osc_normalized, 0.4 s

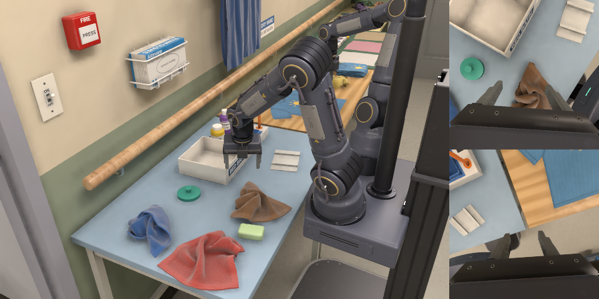R 314 -409 223, 0 0 -100, -17 -99 0, 58. L 379 159 141, 15 -24 -96, -86 -51 -1, 89. Base. Camera -179 1089 830, 48 -72 -50, -84 -54 -4

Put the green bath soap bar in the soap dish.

[0.000, 0.000, 0.000, 0.000, 0.000, 0.000, -0.05, -0.308, 0.419, -0.083, 0.064, 0.041, -0.163, -0.70, 0.000, 0.000, 0.000]
